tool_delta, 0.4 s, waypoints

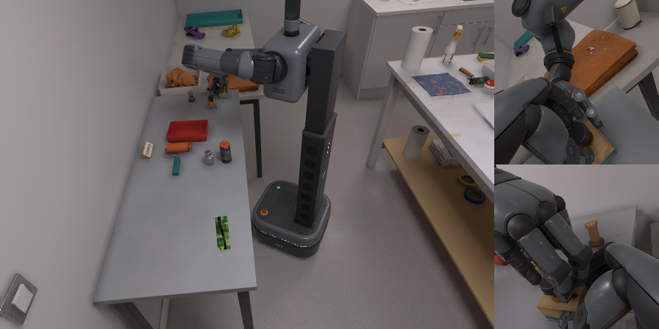R -216 964 1645, 15 57 -81, -98 0 -19, 34, tips 17 17 124, 25 67 125, 6 67 124, -14 43 56. L -205 922 1626, 0 100 -1, -1 -1 -100, 41, tips 17 -18 124, 26 -76 124, 6 -75 124, -13 -40 66. Base. Camera 1873, -4 69 72, 100 6 0

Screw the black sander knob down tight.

R497499501500500500486t503531492i499484495m500487495r500500500 L499498500500501432501t500500500i500501500m500500500r500500500 B500500500
